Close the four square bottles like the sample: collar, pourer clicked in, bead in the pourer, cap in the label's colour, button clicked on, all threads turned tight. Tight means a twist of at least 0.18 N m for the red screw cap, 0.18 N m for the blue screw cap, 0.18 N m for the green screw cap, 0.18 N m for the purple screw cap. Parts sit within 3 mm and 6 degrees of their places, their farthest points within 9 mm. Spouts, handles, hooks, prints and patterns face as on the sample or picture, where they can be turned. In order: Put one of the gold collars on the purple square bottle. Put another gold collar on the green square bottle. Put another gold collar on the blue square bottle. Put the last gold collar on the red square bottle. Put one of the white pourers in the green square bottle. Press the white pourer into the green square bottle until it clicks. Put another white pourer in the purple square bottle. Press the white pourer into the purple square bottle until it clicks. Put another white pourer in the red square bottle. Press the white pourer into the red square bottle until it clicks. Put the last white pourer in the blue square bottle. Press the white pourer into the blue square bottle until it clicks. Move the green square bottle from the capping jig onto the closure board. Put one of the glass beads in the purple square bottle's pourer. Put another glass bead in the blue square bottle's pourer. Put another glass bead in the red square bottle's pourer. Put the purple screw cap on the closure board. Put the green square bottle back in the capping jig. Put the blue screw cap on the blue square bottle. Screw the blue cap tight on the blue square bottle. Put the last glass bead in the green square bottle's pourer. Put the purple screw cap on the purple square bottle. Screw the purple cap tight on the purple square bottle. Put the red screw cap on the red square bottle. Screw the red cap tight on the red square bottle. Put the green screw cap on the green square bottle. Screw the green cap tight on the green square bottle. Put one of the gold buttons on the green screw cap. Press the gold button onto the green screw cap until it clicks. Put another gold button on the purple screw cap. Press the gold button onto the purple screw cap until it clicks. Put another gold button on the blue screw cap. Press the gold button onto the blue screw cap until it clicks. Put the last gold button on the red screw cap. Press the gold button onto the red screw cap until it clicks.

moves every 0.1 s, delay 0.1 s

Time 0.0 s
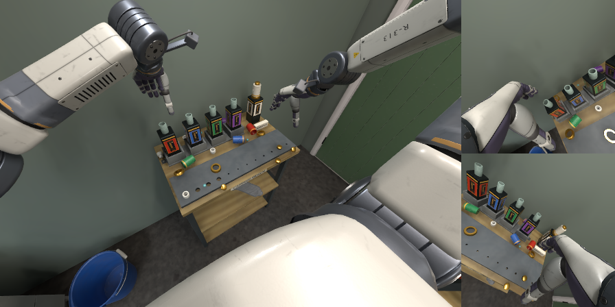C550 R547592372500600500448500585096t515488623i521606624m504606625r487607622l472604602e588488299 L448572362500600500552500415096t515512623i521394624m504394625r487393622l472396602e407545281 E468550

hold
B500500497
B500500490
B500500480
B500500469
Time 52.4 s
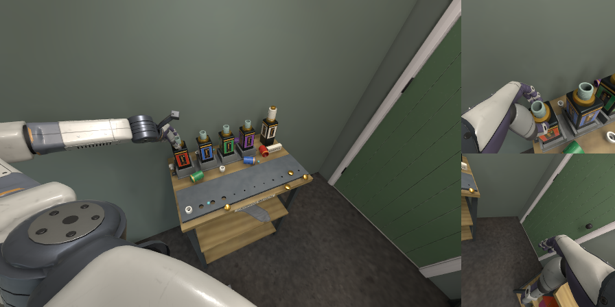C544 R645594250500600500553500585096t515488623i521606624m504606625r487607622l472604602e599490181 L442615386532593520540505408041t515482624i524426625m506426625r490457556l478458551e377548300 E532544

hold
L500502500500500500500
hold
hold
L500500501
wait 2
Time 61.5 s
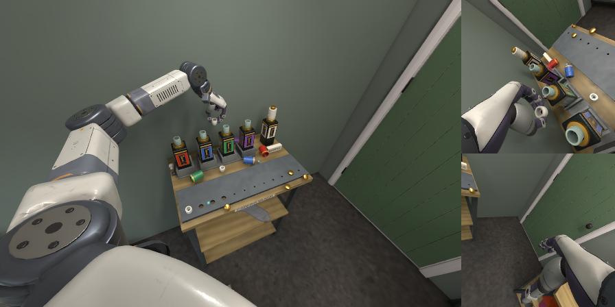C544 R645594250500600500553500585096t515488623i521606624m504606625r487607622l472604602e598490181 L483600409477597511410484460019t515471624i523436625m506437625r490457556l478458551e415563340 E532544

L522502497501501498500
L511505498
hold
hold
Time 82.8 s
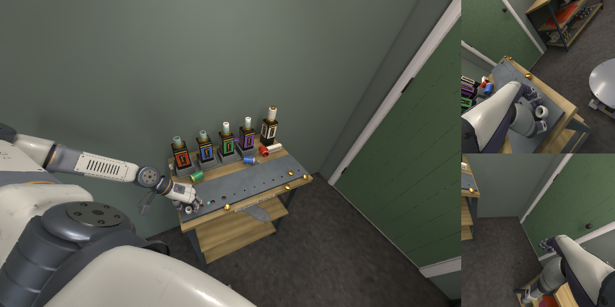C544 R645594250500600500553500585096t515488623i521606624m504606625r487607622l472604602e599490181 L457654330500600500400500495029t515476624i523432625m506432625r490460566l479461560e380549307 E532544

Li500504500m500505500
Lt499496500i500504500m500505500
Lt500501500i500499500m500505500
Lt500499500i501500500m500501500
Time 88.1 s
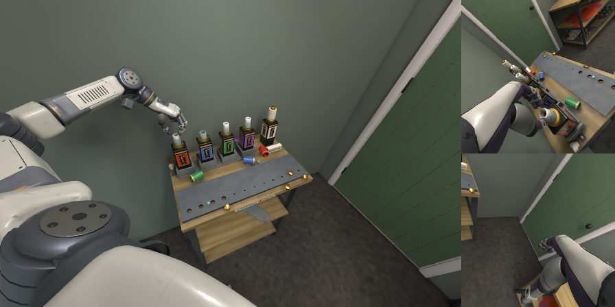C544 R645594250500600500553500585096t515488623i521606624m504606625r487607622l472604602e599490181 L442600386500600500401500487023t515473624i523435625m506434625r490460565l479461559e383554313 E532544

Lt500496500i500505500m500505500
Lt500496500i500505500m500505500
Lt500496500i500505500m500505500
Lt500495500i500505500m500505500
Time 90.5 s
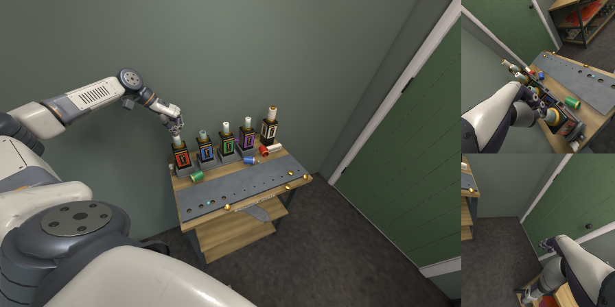C544 R645594250500600500553500585096t515488623i521606624m504606625r487607622l472604602e598490181 L442601386500600500401500486000t516452622i526453624m507452624r490458556l478458551e384554313 E532544

Lt501484493i495507497m498508496r500499500l500500501
Lt502482491i494508496m499510494r500500501
Lt503481491i495510496r500500499l500500499
Lt502489495i497507497m501506497r500499498l500499498
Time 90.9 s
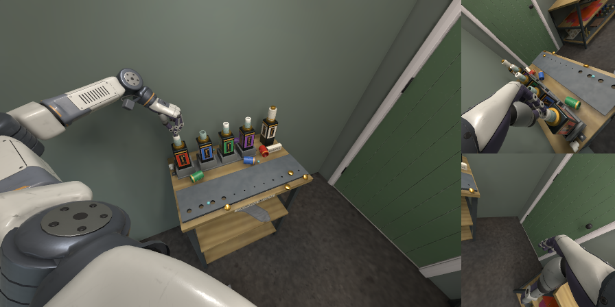C544 R645594250500600500553500585096t515488623i521606624m504606625r487607622l472604602e598490181 L442601386500600500401500486000t514451622i524451625m503454623r490457557l478458552e384554313 E532544

Lt501499499i500503499m503500501
L500495500t500505501i501500500m503497502
L500490500t499504500m501498501r500501502l501501502
L500485500500499500500r500502503l501502503
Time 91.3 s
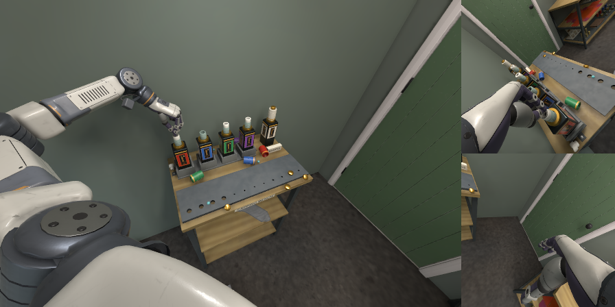C544 R645594250500600500553500585096t515488623i521606624m504606625r487607622l472604602e599490181 L442599386500600500401500486000t516453622i525449626m505453624r490456555l478457550e384554313 E532544

L500484500499498500500t499503500i499501500r500501504l501502503
L500489500499498500500m500498501r500501503l501501502
Ll501500502
Lm499497501
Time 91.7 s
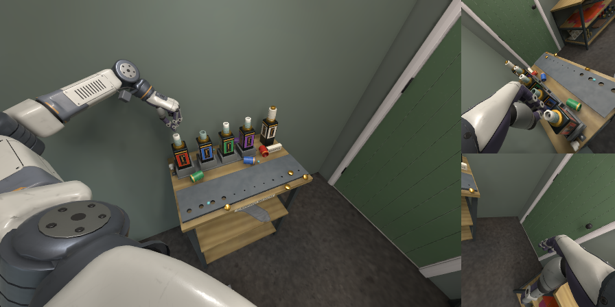C544 R645594250500600500553500585096t515488623i521606624m504606625r487607622l472604602e599490181 L442594386500600499401499484000t516454621i525449626m505453624r490458559l479460553e384553313 E532544

Lt499503500l500500501
hold
Lt500504501i501497501
Lt499516504i502486503m499502495r500500501
Lt499532505i499464503m499508478r500500502l501501501
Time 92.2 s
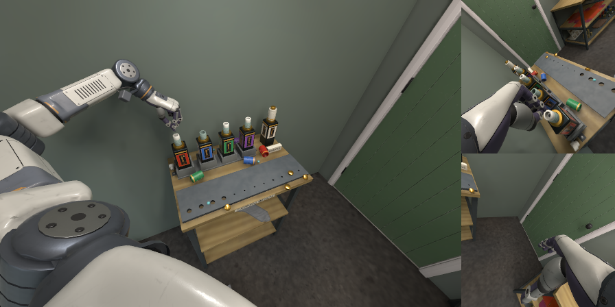C544 R645594250500600500553500585096t515488623i521606624m504606625r487607622l472604602e599490181 L442594386500600499401499484000t516455621i525449626m504453624r490459560l478460555e384553313 E532544

Lt497546502i495457500m500506461r500502503l500500502
Lt500544497i493464496m500499464r500502504l500500503
Lt501528496i495478495m500496479
Lt501512497i495488496m501497491r500500502l500500502
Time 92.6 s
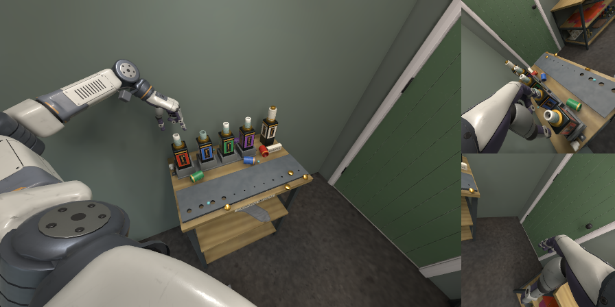C544 R645594250500600500553500585096t515488623i521606624m504606625r487607622l472604602e599490181 L442594386500600499401499484054t514501625i522405627m504459585r490460563l478460557e384553313 E532544

Li496495498m501499496
Lt500501500m501499497r500499501
Ll501501501
Li499500500
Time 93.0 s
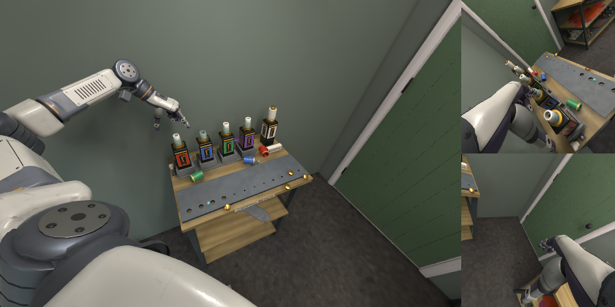C544 R645594250500600500553500585096t515488623i521606624m504606625r487607622l472604602e599490181 L442594386500600499401499484073t515513622i516394624m505456575r490460566l478460559e384553313 E532544

Lt500499501m501501500
L499497500500499501500t500482502i499512502
L499491500499498501500
L497484499499496501500t501487501i500513501
L494479498498494501500i500511500
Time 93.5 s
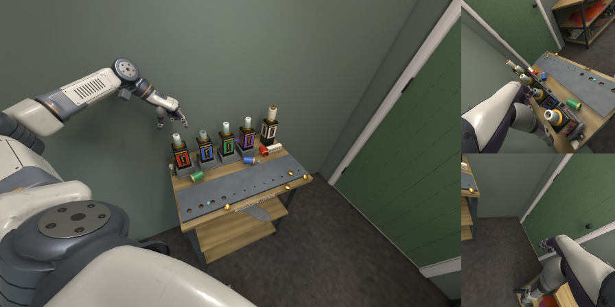C544 R645594250500600500553500585096t515488623i521606624m504606625r487607622l472604602e599490181 L442593386499600499401499483056t515501624i515404626m506457575r490460566l479461559e384553313 E532544

L488481497498493502500t500500498i500510500
L482488497497492502500t500498498i500510500
L480501497496491502500t500492499i500510499
L481513500496490502500t500489500i500511500
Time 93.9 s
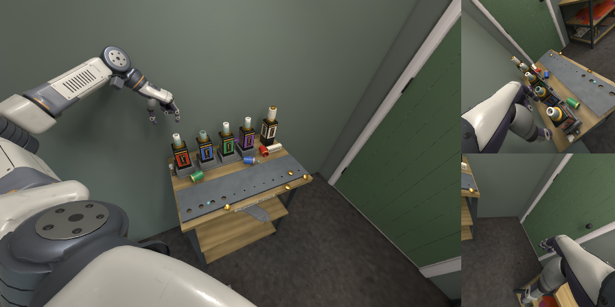C544 R645594250500600500553500585096t515488623i521606624m504606625r487607622l472604602e598490181 L437586385497600496404496473043t515495625i515418626m506457575r490460566l479461559e382552311 E532544

L483522502497490503500t500489500i500505500
L486526504497490503500t500490500i500504500
L489527505497490502500t500499500i500504499m500500499
L491527506497490502500t500496499i500509498m500500497r500500498l500500498
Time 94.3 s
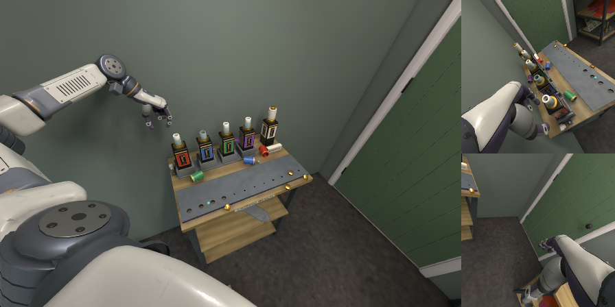C544 R645594250500600500553500585096t515488623i521606624m504606625r487607622l472604602e599490181 L430593385494599490409491460025t515482624i515427626m506457575r490460566l479461559e381549308 E532544

L492527506497491502500t499500500i500501500m500499500r500500501l500500501
L493528506497491503500t500495499i500502500m500499500r500500499l500500499
L494528507497491502500t500498500i500496501m500500502r500500501l500500501
L494528508497492502500t500497500i500502500m499500500
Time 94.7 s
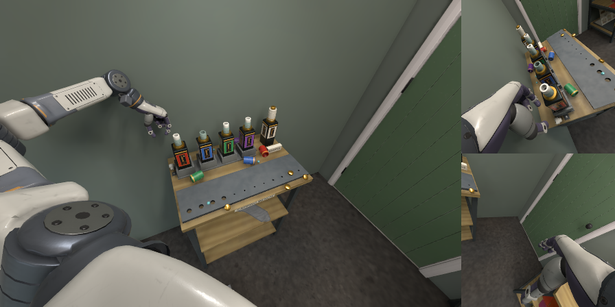C544 R645594250500600500553500585096t515488623i521606624m504606625r487607622l472604602e599490181 L427604387493599484415486449021t515480624i515431625m506456574r490460566l479461559e381550308 E532544

L495528508498493502500t500500501i500497501m500500501
L496527508498493502500
L497528506498495501500
L498528504
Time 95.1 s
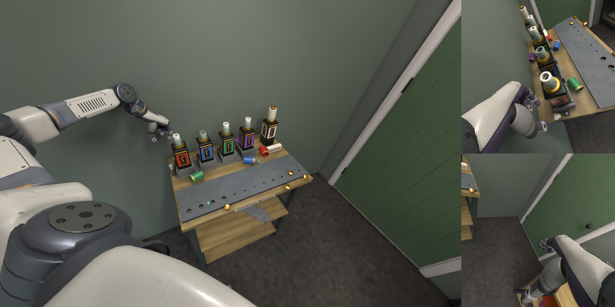C544 R645594250500600500553500585096t515488623i521606624m504606625r487607622l472604602e599490181 L424616390493598480422482440021t515478625i516429626m506456574r490460566l479461560e383553311 E532544

L500529501
L500528500
L500529500
L500529500
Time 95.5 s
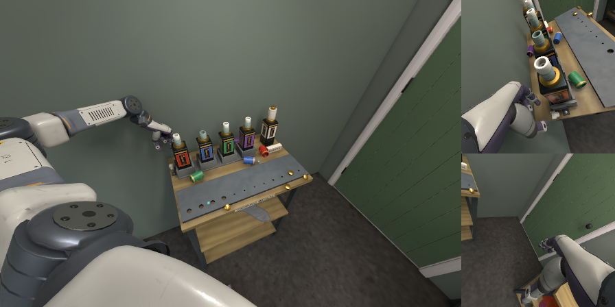C544 R645594250500600500553500585096t515488623i521606624m504606625r487607622l472604602e599490181 L424628391493597478423481439021t515478625i516428626m507456575r490460566l479461560e384556314 E532544

L500528500
L500525500
L500520500
L500515500
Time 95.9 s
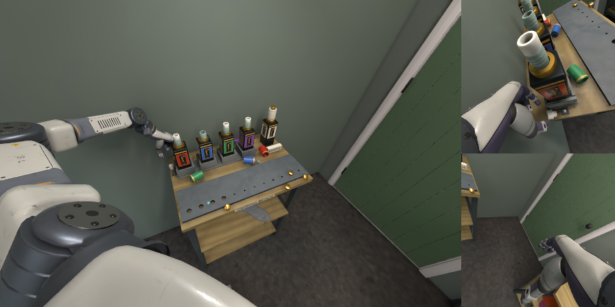C544 R645594250500600500553500585096t515488623i521606624m504606625r487607622l472604602e599490181 L424639391493597478423481439021t515478625i516428626m507456575r490460566l479461560e386560316 E532544

L501509500
hold
L499501500
hold
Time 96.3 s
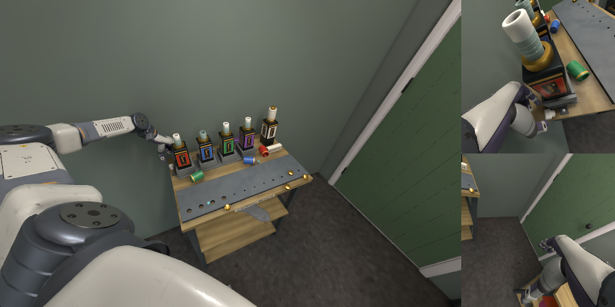C544 R645594250500600500553500585096t515488623i521606624m504606625r487607622l472604602e599490181 L424644391493597478423481439021t515478625i516428626m507456575r490460566l479461560e387561317 E532544

hold
L500510500
L500520500
L500525500
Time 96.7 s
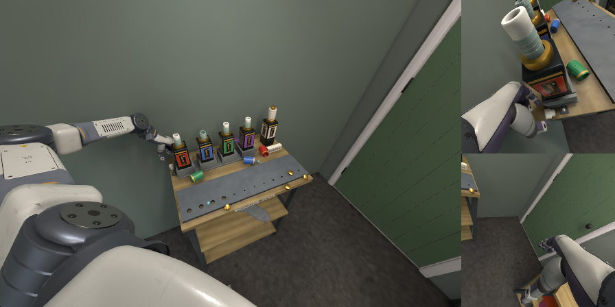C544 R645594250500600500553500585096t515488623i521606624m504606625r487607622l472604602e599490181 L424645391493597479423481439021t515478625i516428626m507456575r490460566l479461560e387562317 E532544

L500523501
L500517500
L500511500
hold
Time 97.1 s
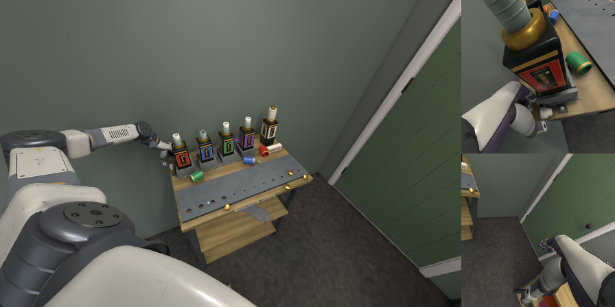C544 R645594250500600500553500585096t515488623i521606624m504606625r487607622l472604602e599490181 L424654391493597478423481439021t515478625i516428626m507456575r490460566l479461560e389567319 E532544

hold
hold
Lt500494500i500507500
hold
Lt500494500i500507500
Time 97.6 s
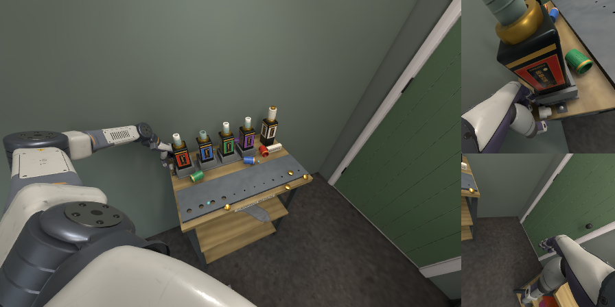C544 R645594250500600500553500585096t515488623i521606624m504606625r487607622l472604602e599490181 L424655391493597479423481439019t515477625i516430626m507456575r490460566l479461560e389567319 E532544

Lt500495500i500507500
Lt500498499i500504499
Lt500494498i501508497m500500498r500500499l500500499
Lt501489497i502511496m500500497r500500497l501500497
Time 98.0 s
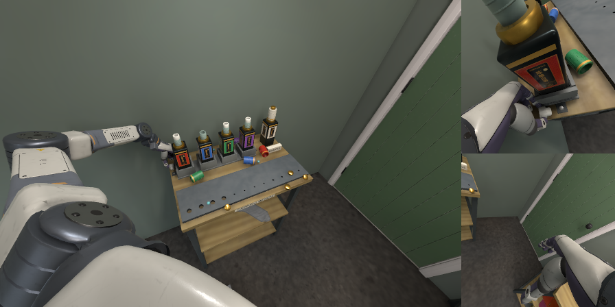C544 R645594250500600500553500585096t515488623i521606624m504606625r487607622l472604602e599490181 L424655391493597479423481439012t515473625i515436626m507456575r490460566l479461560e389567319 E532544

Lt501486497i501511497m500500497
Li501510497m500500497r500500497l501499497
Lm500500497r500500497
Li502511497m500500497r500500497l500500498
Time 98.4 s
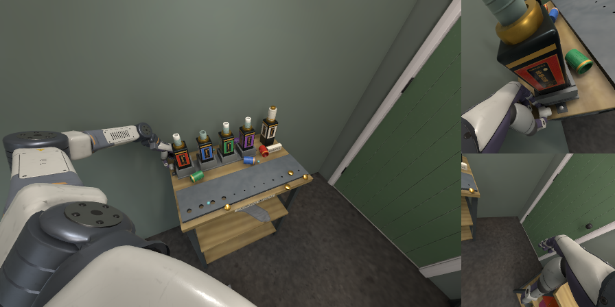C544 R645594250500600500553500585096t515488623i521606624m504606625r487607622l472604602e599490181 L424655391493597479423481439011t515472625i515437625m507456571r490460563l479460556e389567319 E532544

Lm500500497r500500497l500500498
hold
L500499500m500500497r500499497l500499498
L500490500
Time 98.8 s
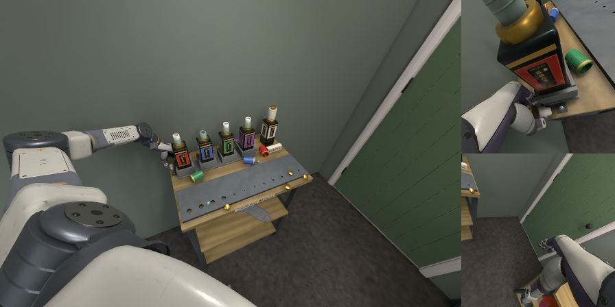C544 R645594250500600500553500585096t515488623i521606624m504606625r487607622l472604602e599490181 L424655391493597479423481439011t515472625i516437626m507456567r490460559l479460554e389567319 E532544

L500477500m500500497l500499498
L500460500m500500497r499499499
L501447500
L500440500
